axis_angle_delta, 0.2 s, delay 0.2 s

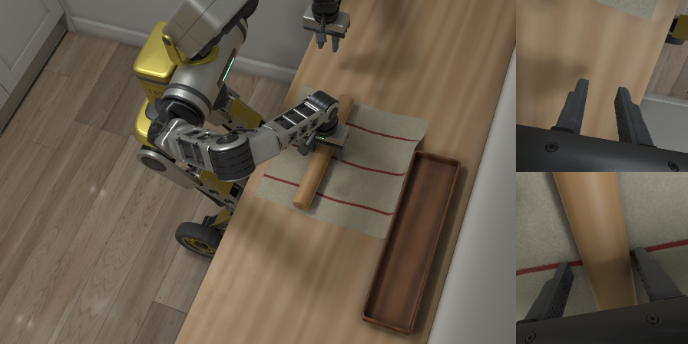R 391 -72 24, 0 0 -100, -100 4 0, 66. L 311 196 105, 0 0 -100, -100 4 0, 30. Base. Camera 740 -877 1551, -29 40 -87, 92 36 -14

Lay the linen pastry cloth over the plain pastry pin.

right position: 0.0 -0.1 1.7
left position: 0.0 0.0 0.0
base: 0.0 0.0 0.0
